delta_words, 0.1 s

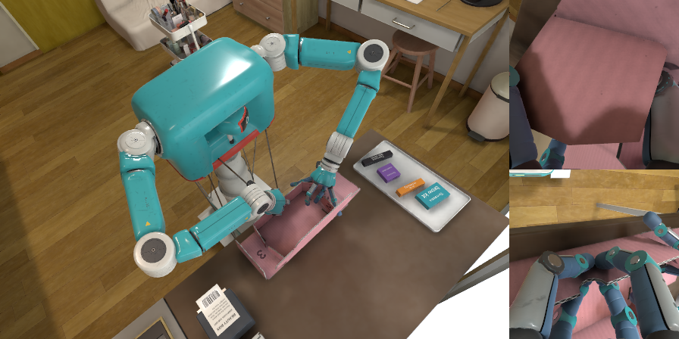R -41 932 478, 31 88 37, 95 -28 -12, 1, tips 0 -9 121, 10 0 120, 0 5 123, -5 0 122. L 64 948 486, -45 70 -55, 54 70 46, 40, tips 0 27 123, 96 0 109, 0 -27 123, -101 0 104. Base. Camera 1739, -12 82 55, 99 14 0

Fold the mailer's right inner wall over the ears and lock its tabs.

R down 8 away 2 ccw 1 close 1t500529475i466500465m500461454r538500456 L right 10 up 1 tipaway 2 cw 2 open 13t500512503i502500498m500500500r503500502 B500500500
